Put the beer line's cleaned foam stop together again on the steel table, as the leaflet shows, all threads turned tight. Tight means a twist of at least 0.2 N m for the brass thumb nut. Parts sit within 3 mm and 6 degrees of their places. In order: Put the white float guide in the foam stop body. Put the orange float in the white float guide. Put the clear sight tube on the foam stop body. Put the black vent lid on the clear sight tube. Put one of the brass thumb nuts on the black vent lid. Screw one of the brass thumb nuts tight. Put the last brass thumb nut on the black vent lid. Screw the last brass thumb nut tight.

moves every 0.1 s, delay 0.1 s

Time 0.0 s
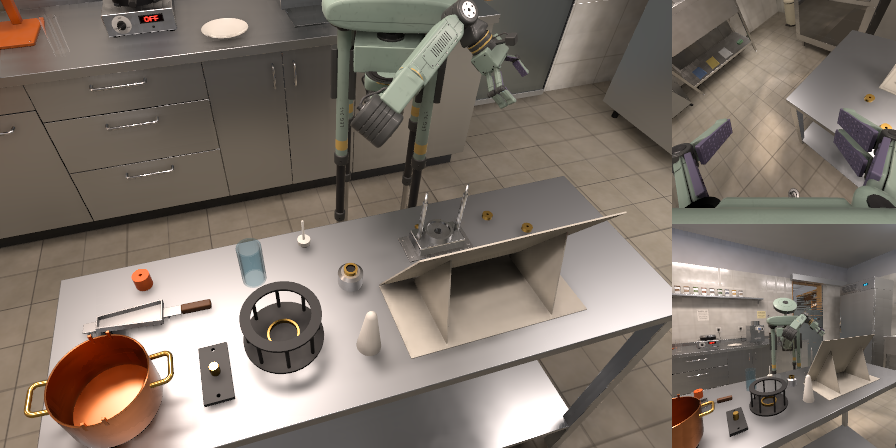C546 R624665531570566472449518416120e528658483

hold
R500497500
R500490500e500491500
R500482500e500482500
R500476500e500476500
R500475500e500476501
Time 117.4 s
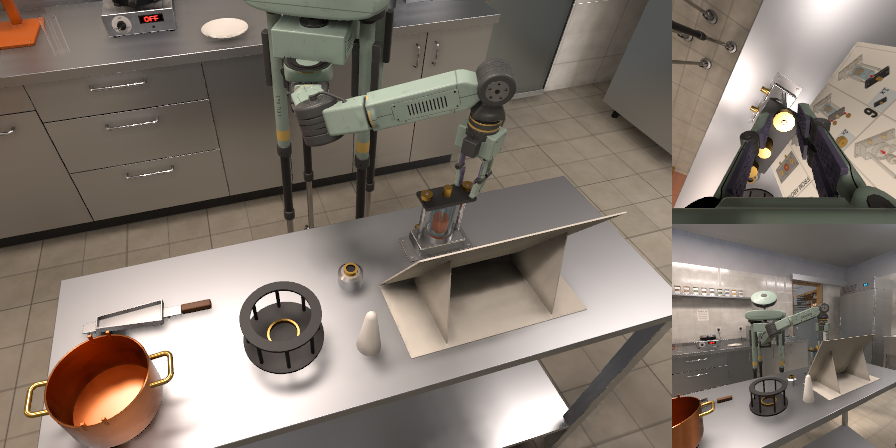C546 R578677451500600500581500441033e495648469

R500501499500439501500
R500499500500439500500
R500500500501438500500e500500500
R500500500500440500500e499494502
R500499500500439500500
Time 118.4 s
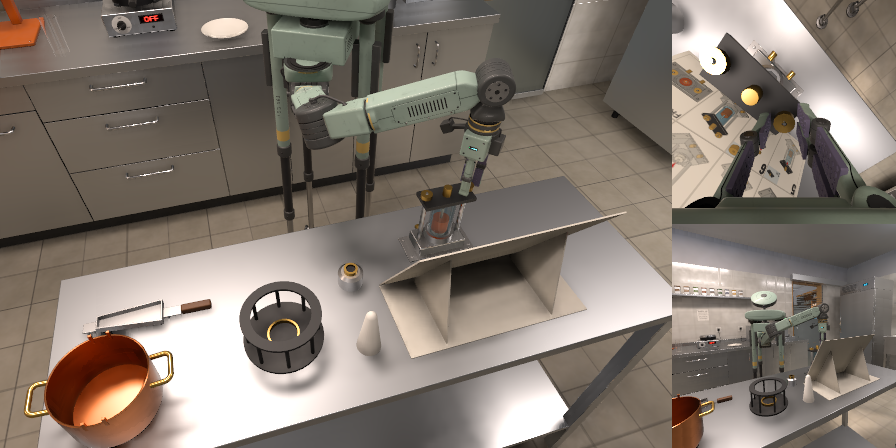C546 R578677452500600500550500586033e496650469

R500500499500501500487
hold
hold
hold
R500500500500500500492
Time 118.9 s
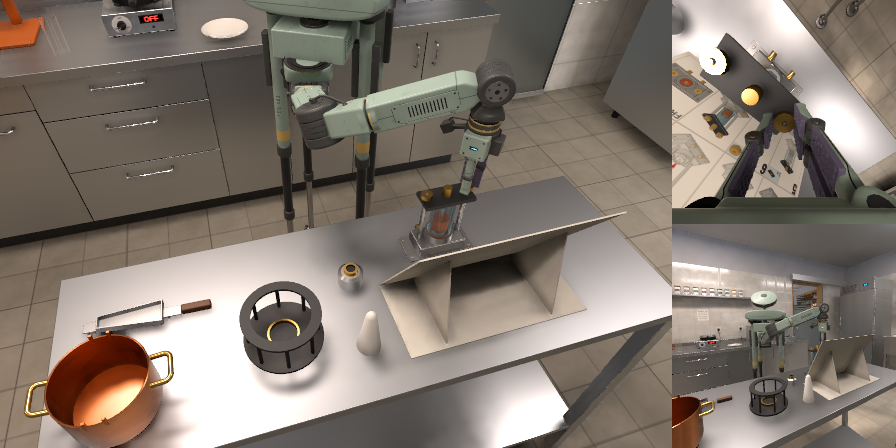C546 R578677451500600500551500586025e496650469

hold
R500500500500513500500
R500500500500537500504
R500500500500554500500
R500500500500559500500
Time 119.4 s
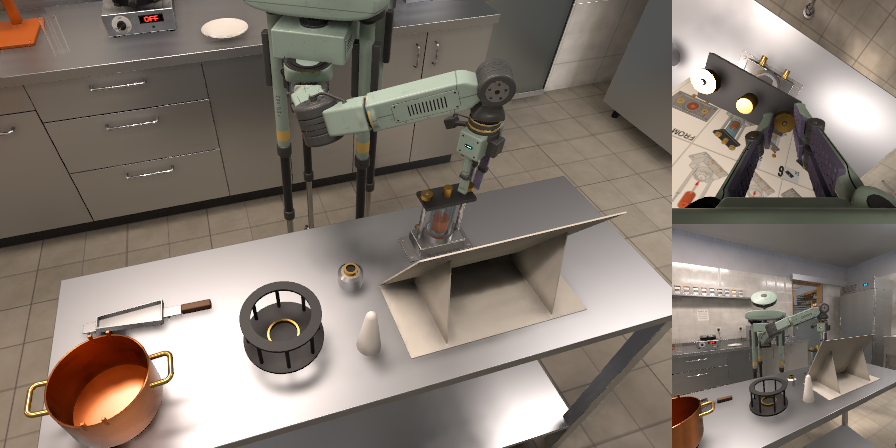C546 R578677451500600500578500563024e496649469

R500500500500561500500
R500500499500562500500
R500500499500561500500
R500500499499562500500
R500500499499562500500
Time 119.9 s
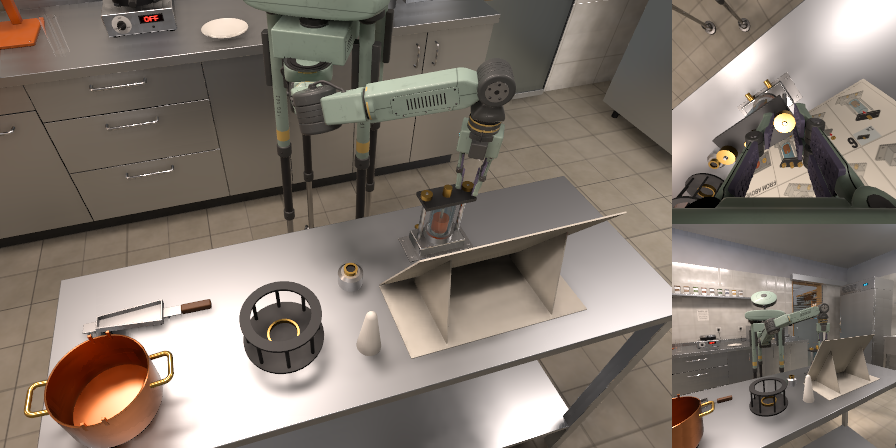C546 R578678452500600500591500459024e494643471

R500500499499562500500
R499500499500561500500e499495502
R499500499500562500500
R499500499500560500500e500500500
R499500499500562500500e500500500
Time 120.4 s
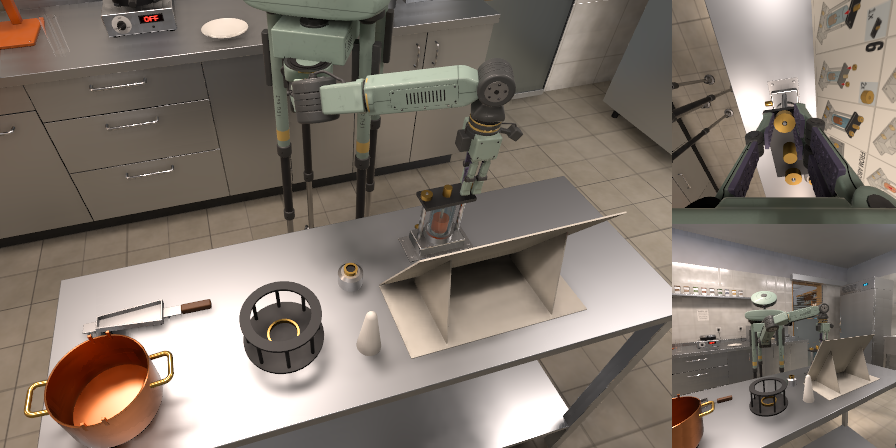C546 R578678452500600500502500400024e493639474

R499500499500561501500e501501499
R499500499500560501500e500500500
R499500499500562500500e500498501
R498500499499562500500e500500500
R498500500500561500500
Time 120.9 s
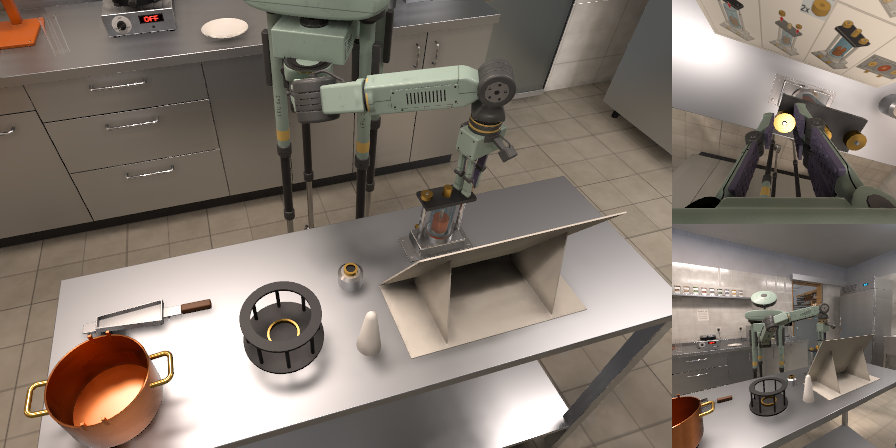C546 R578678451500600500410500456024e494639474

R498500500500561500500e500501499
R499500500500561501500e501502499
R499500500500561501500e502505498
R499500500500547500510
R499500500500523500508
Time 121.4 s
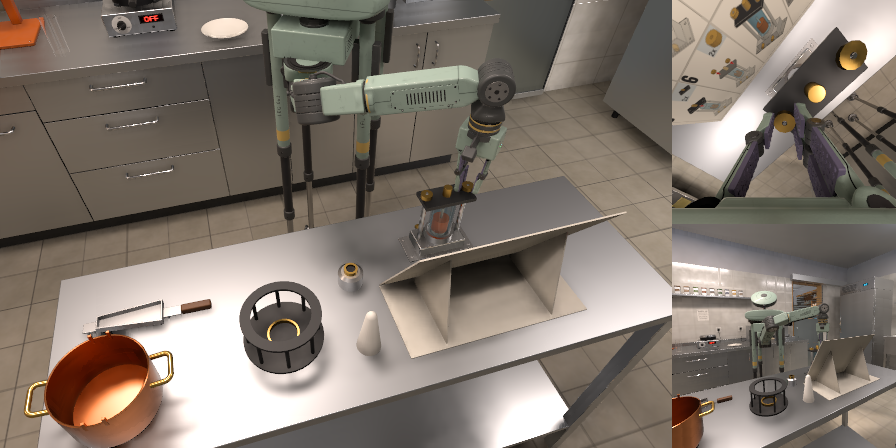C546 R578678451500600499420500560024e494639473

hold
hold
R500500500500486500500
R500500500500463500500
R500500500501446501500e503515493
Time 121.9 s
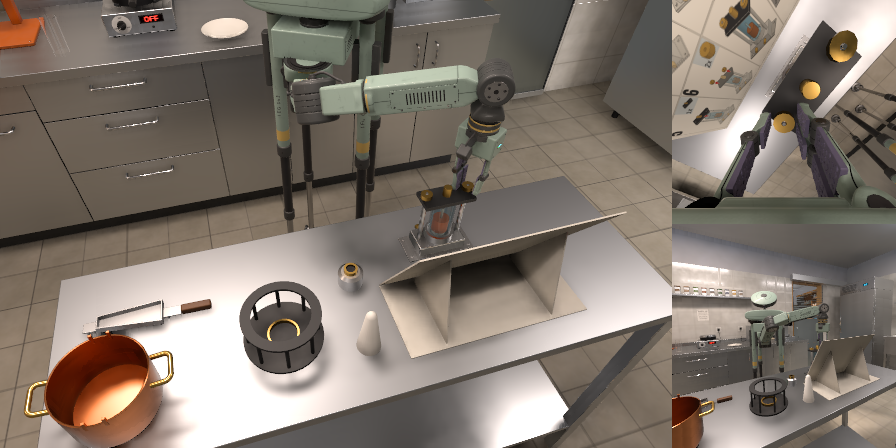C546 R578678451500600499419500558032e493639473

R500500500500439501500
R500501500500439500500
R500500501500439500500
R500500501500439500500
R501500500500440500500
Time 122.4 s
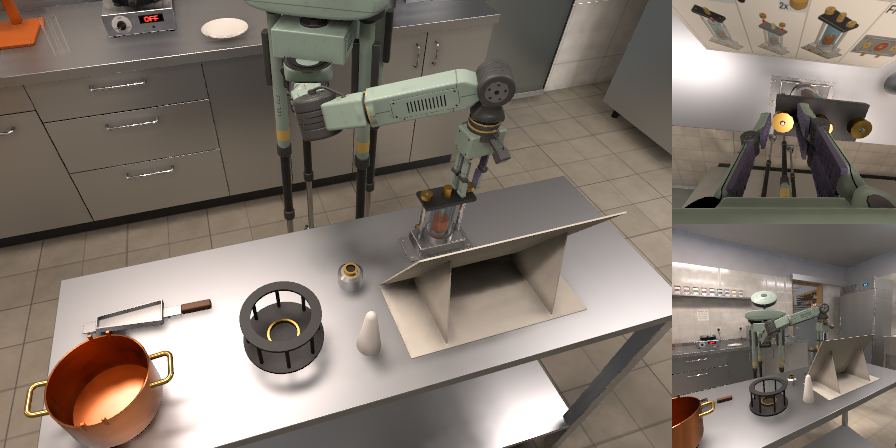C546 R578678451500600500417500444032e495647470

R500501500500439501500
R500500500500440501500e501501500
R500500500500438500500
R500499500500438500500
R500501500500439500500e499497501
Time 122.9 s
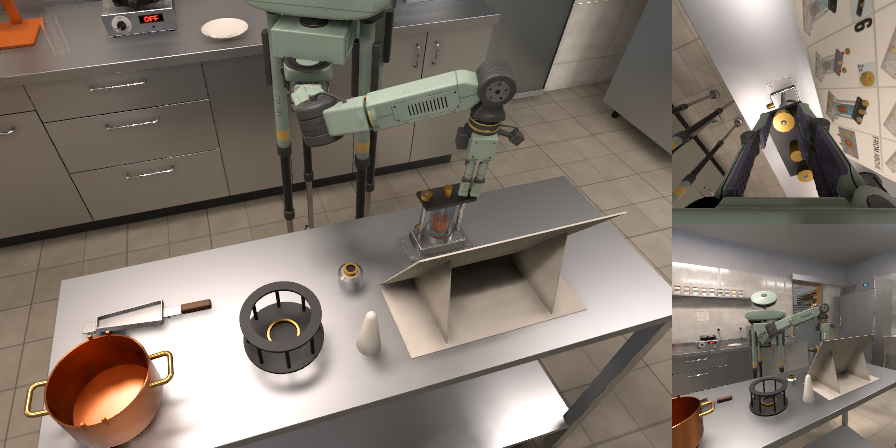C546 R578678451500600500504500400032e496649469

R500500500500439501500
R499499500500439501500
R500500500501439500500e500500500
R500501499501438500500e499497501
R500499500500440500500
